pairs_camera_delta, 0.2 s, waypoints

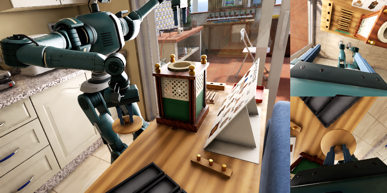R -67 84 668, 12 89 44, -97 20 -13, 24. L 202 -424 1051, 12 90 43, -52 42 -74, 110. Base. Camera 536, -12 -90 -43

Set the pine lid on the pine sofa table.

R: position x=-26 y=+48 z=-3 rotation rx=-0.1 ry=+0.0 rz=+0.0 grip=-24 | L: position x=+0 y=+0 z=+0 | base forward=+0 left=+0 turn_left=+0.0
